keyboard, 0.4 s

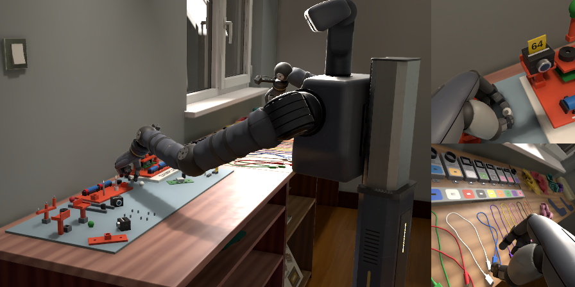R 243 340 2162, 8 100 4, -27 -1 96, 13, tips 15 27 124, 15 66 126, 7 44 74, -10 40 66, -22 39 60. L -296 522 1818, 11 94 32, 95 0 -32, 2, tips 15 -34 124, 17 -57 125, 7 -44 65, -9 -40 57, -21 -40 52. Base. Camera 551, 0 21 98, 100 -2 0

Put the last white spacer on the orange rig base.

R> x1 L> a24 r53 s61 q1 x2 middle 0 -1 -2 ring -1 -1 -1 little 0 -1 0
